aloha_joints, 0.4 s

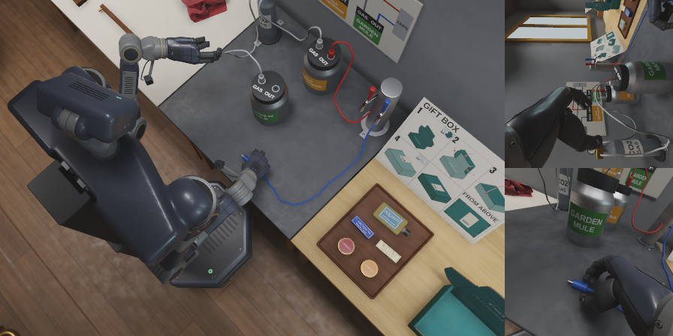R joints 3 -32 -5 114 25 -42 -10, 328 -99 17, 5 36 -93, 99 7 9, 26, tips 15 26 124, 24 67 125, 6 67 125, -10 40 66, -22 39 60. L joints 40 11 -19 133 56 -84 -82, 446 172 315, 82 0 -57, -19 94 -27, 63, tips 15 -8 124, 24 -85 126, 6 -86 125, -10 -40 66, -21 -39 59. Torso joints 640. Base. Camera 89 -535 1556, 14 26 -96, 71 -70 -8
[0.702, 0.193, -0.338, 2.327, 0.974, -1.464, -1.438, 0.65, 0.015, -0.008, 0.124, 0.024, -0.085, 0.126, 0.006, -0.086, 0.125, -0.010, -0.040, 0.066, -0.021, -0.039, 0.059, 0.059, -0.556, -0.089, 1.990, 0.439, -0.742, -0.183, 0.27, 0.015, 0.026, 0.124, 0.024, 0.067, 0.125, 0.006, 0.067, 0.125, -0.010, 0.040, 0.066, -0.022, 0.039, 0.060, 0.640, 0.000, 0.000, 0.000]

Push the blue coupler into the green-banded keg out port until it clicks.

[0.847, 0.347, -0.203, 2.102, 1.198, -1.674, -1.465, 0.65, 0.015, -0.008, 0.124, 0.024, -0.086, 0.126, 0.006, -0.085, 0.125, -0.010, -0.040, 0.066, -0.021, -0.039, 0.059, 0.061, -0.555, -0.101, 1.973, 0.432, -0.723, -0.180, 0.17, 0.015, 0.029, 0.124, 0.024, 0.062, 0.125, 0.006, 0.061, 0.125, -0.010, 0.040, 0.066, -0.021, 0.039, 0.060, 0.639, 0.000, 0.000, 0.000]
